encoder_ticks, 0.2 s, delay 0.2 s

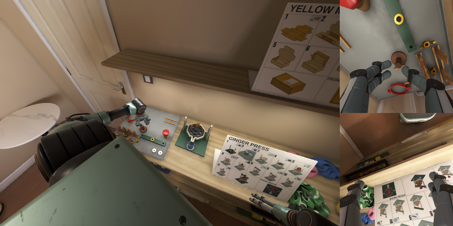R joints -8 10 119 9 -96 -85, 420 -269 1036, 25 0 -97, 0 100 0, 126, tips 0 -75 146, 12 74 147, -12 74 147. L joints -16 57 94 46 -71 -5, 376 554 995, 9 16 -98, -98 19 -6, 20, tips 0 19 145, 12 -18 146, -12 -18 147. Torso joints 945. Base. Head 41 48. Camera 111 54 1705, 50 44 -74, 66 -75 0
1955,2161,3408,2154,953,1081,126,0,-75,146,12,74,147,-12,74,147,1865,2698,3113,2574,1236,1994,20,0,19,145,12,-18,146,-12,-18,147,945,0,0,2048,2520,2593

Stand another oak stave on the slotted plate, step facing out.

1956,2161,3407,2154,953,1081,126,0,-75,146,12,74,147,-12,74,147,1773,2823,2935,2828,1386,1989,20,0,19,145,12,-18,146,-12,-18,146,945,0,0,2048,2518,2593
